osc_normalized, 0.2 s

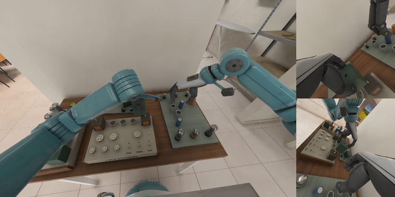R 436 -190 214, 0 1 -100, 45 89 1, 46, tips 15 17 124, 21 77 125, 4 77 125. L 458 1 189, 1 0 -100, -100 4 -1, 53, tips 16 -10 125, 21 -78 125, 4 -78 125. Base. Head -6 47. Camera 145 -9 551, 68 -7 -73, -11 -99 0

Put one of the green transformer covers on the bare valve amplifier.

[0.000, 0.000, 0.000, 0.000, 0.000, 0.000, 0.04, 0.000, 0.000, 0.000, 0.000, 0.000, 0.000, 0.000, 0.000, 0.000, -0.078, -0.113, -0.026, 0.004, 0.000, 0.053, 0.21, 0.000, 0.000, 0.000, 0.000, 0.000, 0.000, 0.000, 0.000, 0.000, 0.000, 0.000, 0.000, 0.000, 0.000]
